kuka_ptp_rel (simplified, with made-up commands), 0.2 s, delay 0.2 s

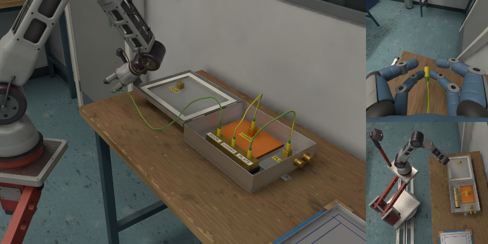R joints 55 29 120 46 68 -62, 637 -216 88, 34 67 -66, 90 -44 2, 30, tips 18 -23 130, 18 23 131, -18 11 147, -18 -12 147. Torso joints 404. Base. Camera -618 -659 758, 84 12 -54, 15 -99 2

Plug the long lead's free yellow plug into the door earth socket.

PTP_REL {A1 -2.50, A2 -1.68, A3 -2.41, A4 -6.42, A5 -1.20, A6 2.39}
GRIP(30.1)
